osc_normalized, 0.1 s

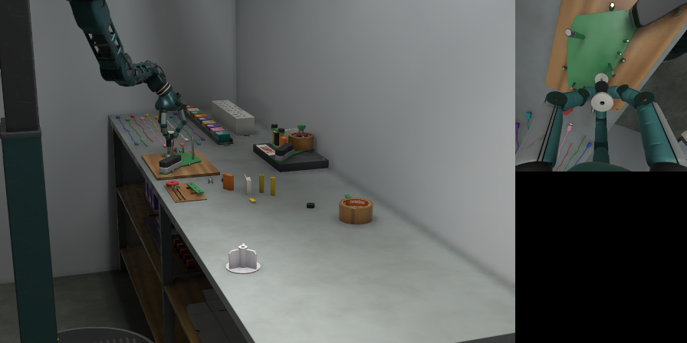R 397 393 901, 1 -1 -100, -100 9 -1, 21, tips 0 -18 152, 17 10 153, -17 10 152. Base. Camera -117 -2298 1526, 29 92 -27, 95 -30 0

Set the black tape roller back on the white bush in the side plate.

[0.001, 0.001, -0.030, 0.000, 0.000, 0.000, 0.91, 0.000, 0.000, 0.000, 0.000, 0.000, 0.000, 0.000, 0.006, 0.000, 0.000, 0.000, 0.000]
